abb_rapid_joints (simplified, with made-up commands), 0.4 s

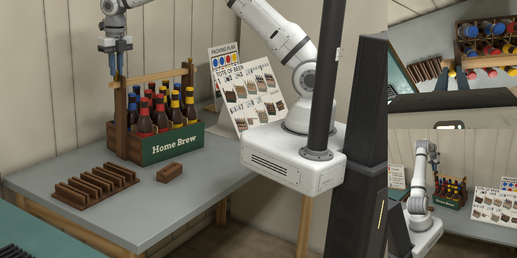R joints -27 44 68 0 68 26, 648 304 329, 0 0 -100, 3 -100 0, 16. Torso joints 602. Base. Camera -741 1153 733, 71 -61 -35, -65 -76 2
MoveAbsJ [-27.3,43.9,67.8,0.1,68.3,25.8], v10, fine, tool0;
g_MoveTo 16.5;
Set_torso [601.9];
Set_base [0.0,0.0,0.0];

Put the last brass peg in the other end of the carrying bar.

MoveAbsJ [-27.4,43.9,68.0,0.0,68.1,25.8], v10, fine, tool0;
g_MoveTo 30.5;
